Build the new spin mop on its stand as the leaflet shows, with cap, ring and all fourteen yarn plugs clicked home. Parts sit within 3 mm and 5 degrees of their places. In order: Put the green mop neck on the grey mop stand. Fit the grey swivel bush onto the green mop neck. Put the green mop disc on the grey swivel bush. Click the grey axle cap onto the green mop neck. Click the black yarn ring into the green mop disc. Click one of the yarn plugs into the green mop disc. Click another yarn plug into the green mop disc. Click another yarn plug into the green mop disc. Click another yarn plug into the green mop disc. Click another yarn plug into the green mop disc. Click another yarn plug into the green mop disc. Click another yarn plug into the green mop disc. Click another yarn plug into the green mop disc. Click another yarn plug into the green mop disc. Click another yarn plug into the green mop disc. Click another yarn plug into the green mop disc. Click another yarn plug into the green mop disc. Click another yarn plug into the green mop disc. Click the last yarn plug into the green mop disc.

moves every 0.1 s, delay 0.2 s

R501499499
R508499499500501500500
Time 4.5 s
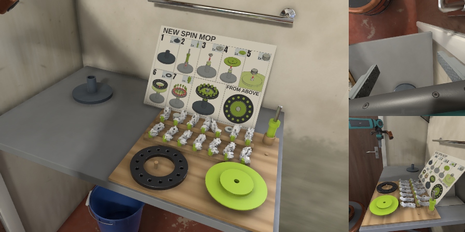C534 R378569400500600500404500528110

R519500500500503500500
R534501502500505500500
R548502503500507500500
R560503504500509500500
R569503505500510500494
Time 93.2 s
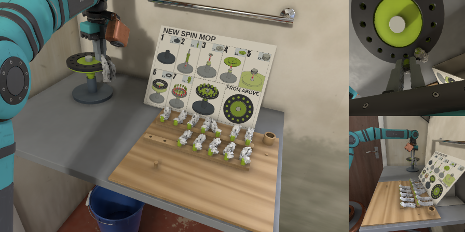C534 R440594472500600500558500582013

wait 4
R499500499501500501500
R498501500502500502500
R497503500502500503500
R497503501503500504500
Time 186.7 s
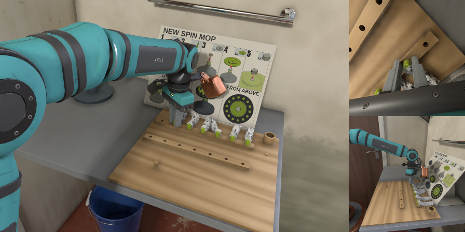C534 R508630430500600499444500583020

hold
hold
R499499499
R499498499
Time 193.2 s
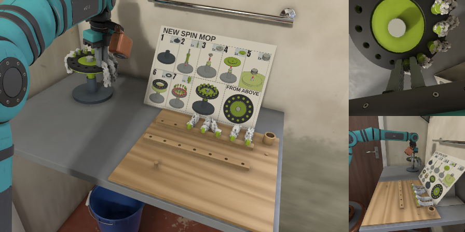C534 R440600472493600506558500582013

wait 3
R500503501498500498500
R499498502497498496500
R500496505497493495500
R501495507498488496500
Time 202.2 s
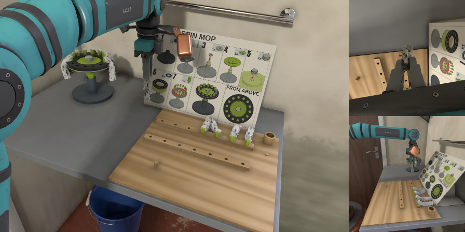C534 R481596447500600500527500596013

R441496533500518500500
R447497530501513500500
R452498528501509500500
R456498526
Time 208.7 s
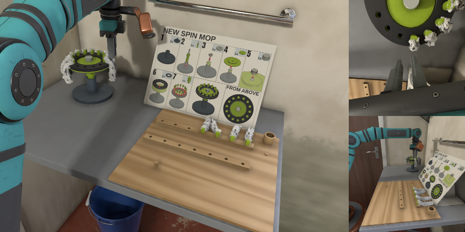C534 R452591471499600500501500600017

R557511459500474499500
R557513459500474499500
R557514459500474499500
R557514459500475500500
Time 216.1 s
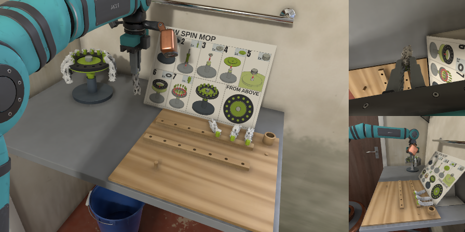C534 R471595452501600500534500594013

R450497527500516501500
R453498527500512500500
R456498526
R459498526501504500500
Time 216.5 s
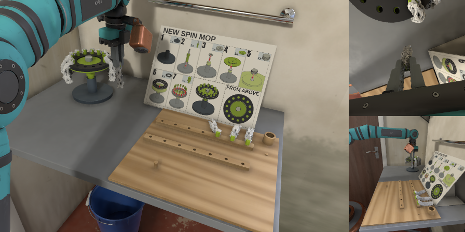C534 R455594461500600500554500584013

R464499523
R471499519
R481499512
R490499506500500501500
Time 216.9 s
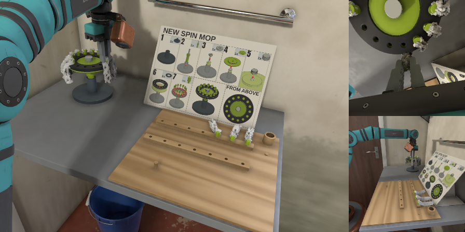C534 R443594469501600500558500582013

hold
hold
R500498499
hold
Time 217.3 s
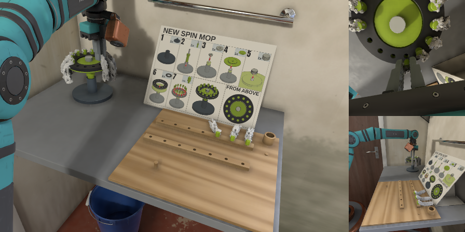C534 R440594472500600500558500582013

hold
hold
hold
R502499498
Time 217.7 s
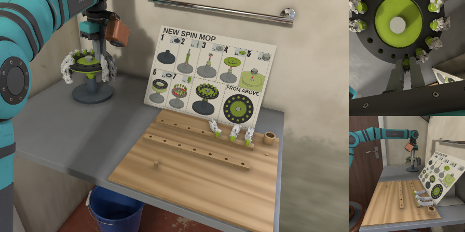C534 R440594472500600500558500582013

hold
hold
R501498499
hold
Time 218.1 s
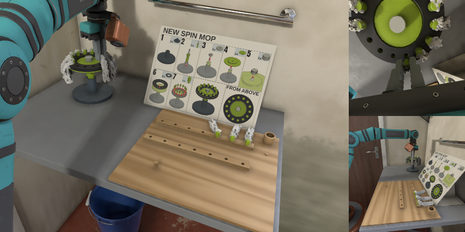C534 R440594472500600500558500582013

hold
hold
hold
hold
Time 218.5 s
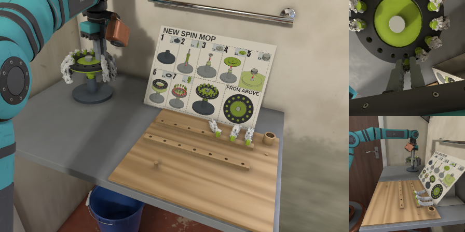C534 R440594472500600500558500582013

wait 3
R498502500501500501500
R496505502501500502500
R496507502
R498508501501500501500
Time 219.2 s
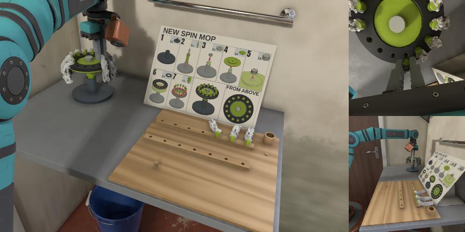C534 R440594472500600500558500582013

R500509500
R501510499501500501500
R501510498502500502500
R502510497503500504500
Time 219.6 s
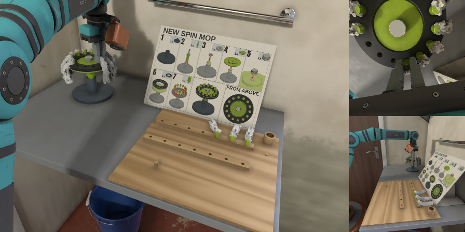C534 R439597473498600501558500582013

R503510497503500504500
R502512497503500504500
R502512499
hold
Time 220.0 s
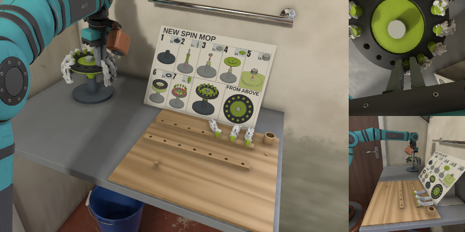C534 R439600472495600503558500582013

hold
hold
hold
hold
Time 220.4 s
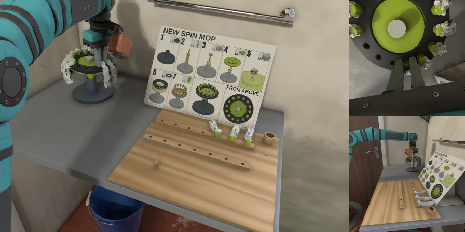C534 R440600472493600505558500582013

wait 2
R500504500498499498500
R499498502497498497500
R500496504497493496500
R501495507497487496500
R503495509498481497500
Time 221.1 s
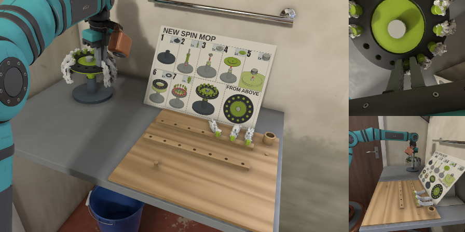C534 R440600472495600504557500582013

R504496510499477497500
R505497511500476499500
R504498511501476500500
R504498509501480500500
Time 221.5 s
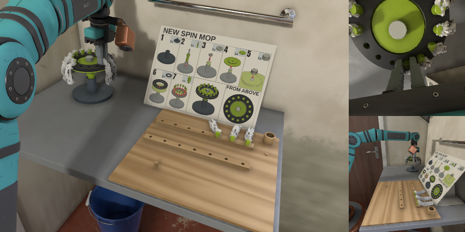C534 R440599475498600500540501592013

R503498507501484500500
hold
R501498502500495500510
R501498500500498500505
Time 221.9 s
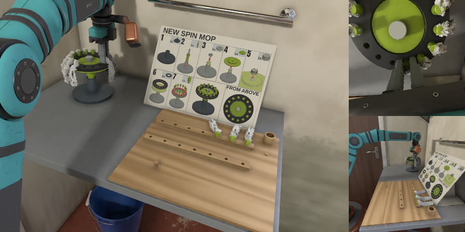C534 R441599478498600500520500598013

R500497500
R500490499
R502482497500499500500
R513475490500495500500
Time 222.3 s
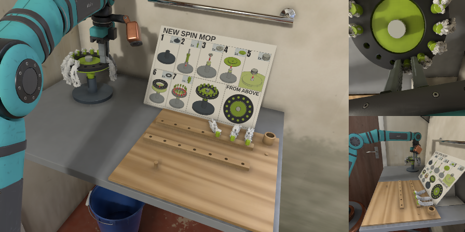C534 R441599479498600500517500598018

R527474481500490499500
R543480470501484499500
R555490462500479499500
R561500458500476499500
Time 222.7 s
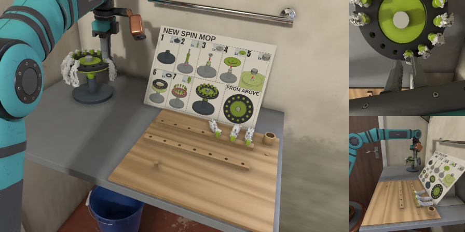C534 R445593476499600500512500599018

R564506456500475499500
R564510456500474499500
R564512456501474499500
R564513456500474499500
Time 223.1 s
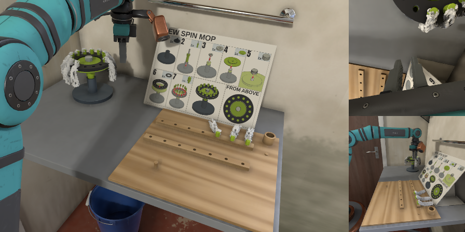C534 R463593464499600500487500599018

R564514457500475499503
R564513457500475499500
R564514457500475499500
R564513456500475500500
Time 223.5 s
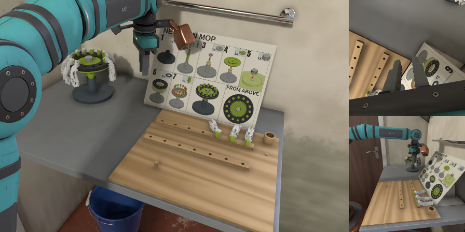C534 R482597451500600500461500592021

R564513456500475500500
R564514457500475500500
R563514457500474499504
R563514456500474499500
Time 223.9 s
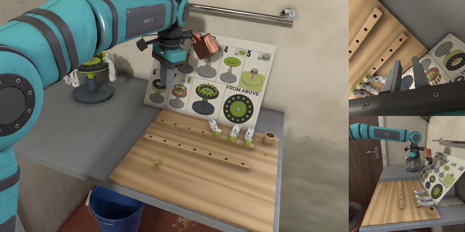C534 R501601438499600500438500579021

R563513456501474499500
R563513456500475499500
R562515458500475499505
R556522462500477499500
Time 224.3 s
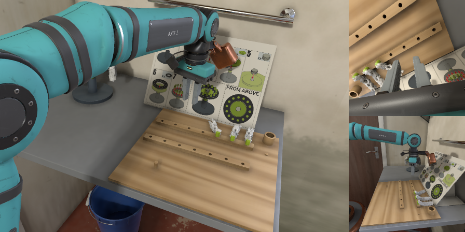C534 R520606425499600500419500559025

R548529467500481500500
R533531477500487500500
R519528486
R507519494
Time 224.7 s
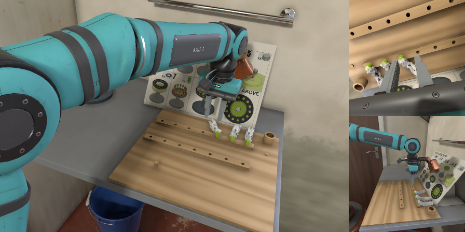C534 R537613414499600500408499539030

R502510497500499499500
hold
R499500499
hold
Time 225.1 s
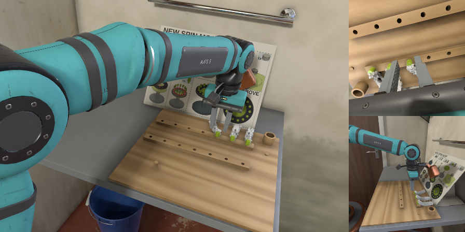C534 R541619412499600500406500535030

hold
hold
hold
R497498500
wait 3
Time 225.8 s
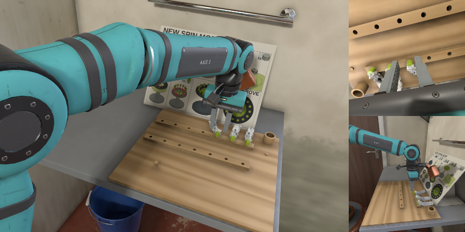C534 R540619412500600500406500535030

hold
R499504499
R499511499
R499521499
R499527501500500500495
R501526505
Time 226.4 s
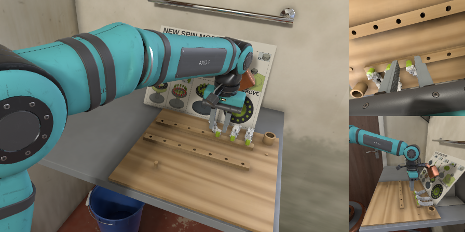C534 R540620412500600500406500535030

R503520511500500500492
R504511514
R505505515
R503501511
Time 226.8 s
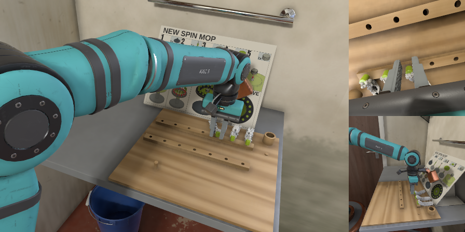C534 R541628413500600500406500535021

hold
hold
hold
R499499500500500500480
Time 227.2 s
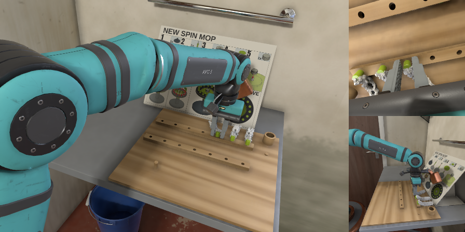C534 R542630417500600500406500535021

hold
hold
hold
R499493500
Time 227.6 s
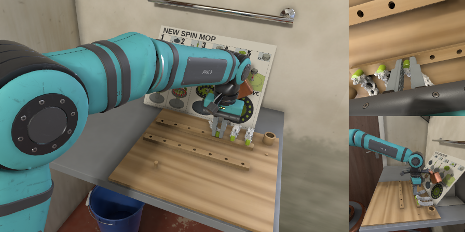C534 R542630417500600500406500535013

R499484500
R499471500500503499500
R499456500501510499500
R499446500501517499500
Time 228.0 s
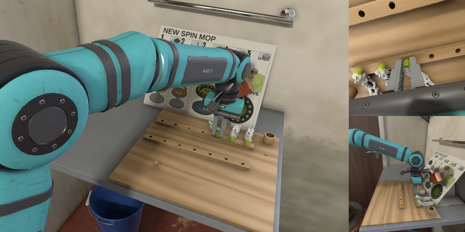C534 R542628417499600499406500535013

R497441499500522500500
R493443502500525500500
R486449505500526500500
R477458510500527500500
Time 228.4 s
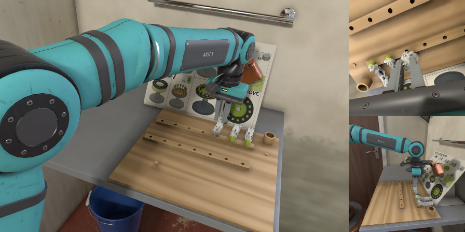C534 R542613417500600500413500550013

R469468514500527500500
R461476518500528500500
R454484521500528500500
R449488524500527500500
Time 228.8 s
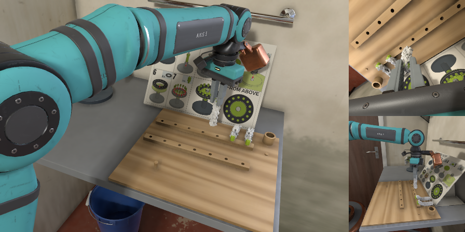C534 R536601420500600500431500572013

R445492525500527500500
R444494526500527500500
R442495526500527501500
R442496527500527501500
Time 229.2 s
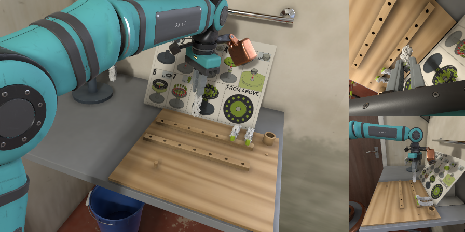C534 R521598428501600500454500589013

R442496527500527501500
R442496527500528500500
R442496526500528500500
R442496526500528500500
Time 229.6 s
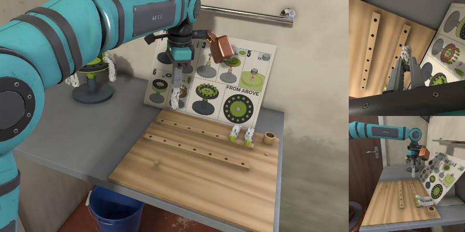C534 R504597436500600500481500598013

R443496526500527501500
R443496527500527501500
R443496527500527501500
R442496527500527500500
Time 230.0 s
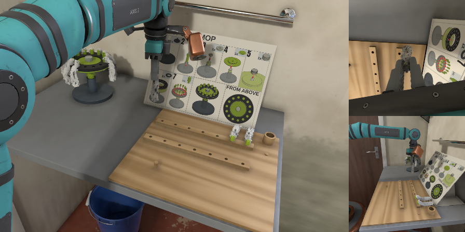C534 R487596445501600500510500599013

R441496528500527500500
R441497528500526500500
R442497529501523501500
R445497528501518501500
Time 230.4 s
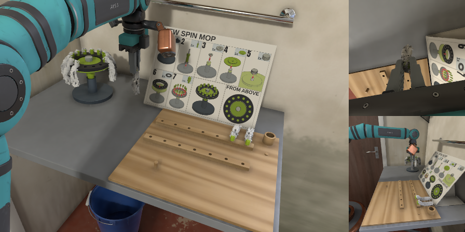C534 R470595453501600499538500592013

R450497527501513501500
R454498527500508501500
R457498527
R461498525
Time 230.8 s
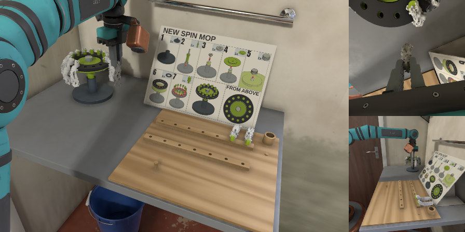C534 R454594462500600500555500583013

R467499522500501500500
R475498515
R485499509
hold
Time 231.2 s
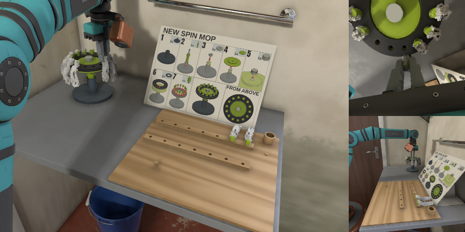C534 R442594470500600500557500582013

hold
hold
hold
hold
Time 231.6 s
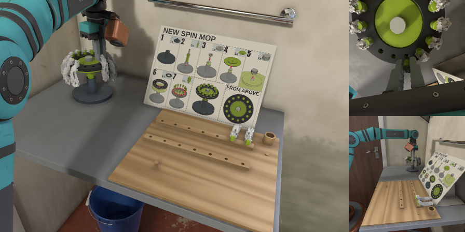C534 R439594472500600500558500582013

hold
R502498498
hold
hold
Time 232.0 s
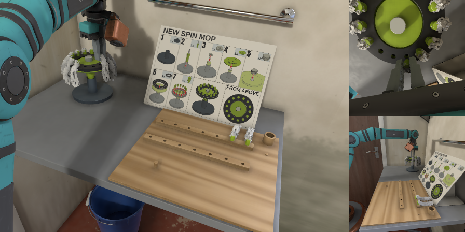C534 R439594472500600500558500582013

R502499498
hold
hold
hold
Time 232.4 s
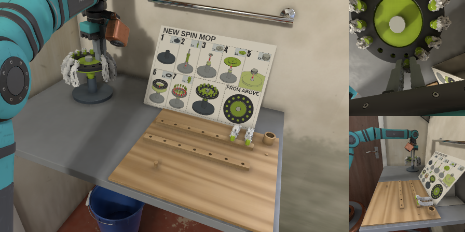C534 R440594472500600500558500582013

hold
hold
hold
hold
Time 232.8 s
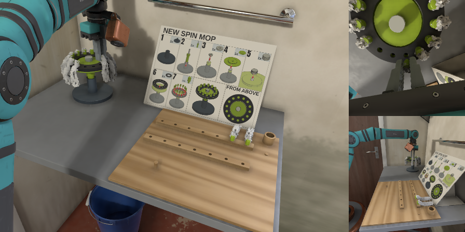C534 R440594472500600500558500582013

R498501501501500501500
R496504503502500502500
R495507503
R497508501501500502500
R499509500
R501510499501500501500
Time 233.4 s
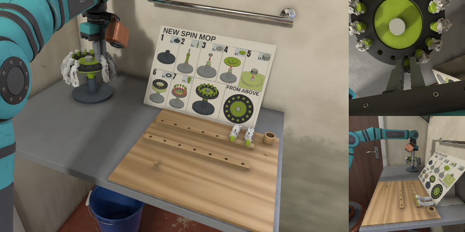C534 R439596472499600501558500582013

R502510498502500502500
R502509497503500504500
R503510497503500504500
R502511497503500504500
